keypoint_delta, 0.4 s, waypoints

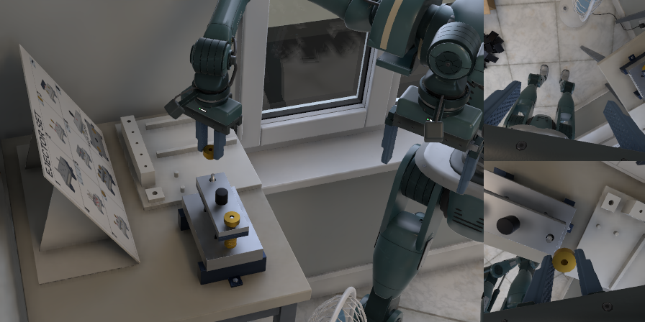R -22 989 1192, 1 100 0, -80 1 60, 28. L 304 782 909, 0 100 0, -85 0 53, 110. Base. Camera 1171, 3 65 76, 100 -4 0

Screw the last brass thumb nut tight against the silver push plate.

R505503475482499519521499480 L500500500
